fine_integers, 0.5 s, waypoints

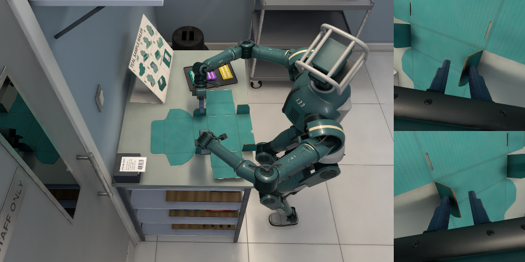R 541 -95 75, -4 50 -86, -7 86 50, 32. L 525 114 75, 4 -50 -87, -6 86 -50, 33. Base. Camera 517 1005 1438, 3 -58 -82, -100 -3 -1
54132,-9474,7495,1203,-30121,-8140,3233,52497,11424,7491,-1093,30140,-8097,3253,0,0,0

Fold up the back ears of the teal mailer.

53727,-4312,3071,1220,-30124,-8173,3212,52918,6344,3013,-1101,30125,-8116,3238,7,-11,-3
